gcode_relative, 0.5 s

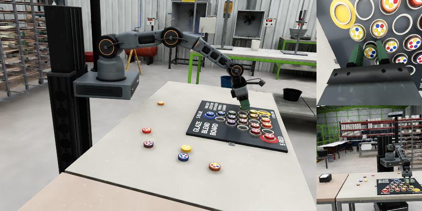R 750 -73 60, 39 -10 -91, -24 -97 0, 36. Base. Camera 380 -1229 464, -5 94 -35, 100 7 4

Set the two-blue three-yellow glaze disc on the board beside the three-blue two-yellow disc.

G91 G1 X-0.2 Y-0.9 Z-12.2 A0.0 B0.0 C0.0 S26.2
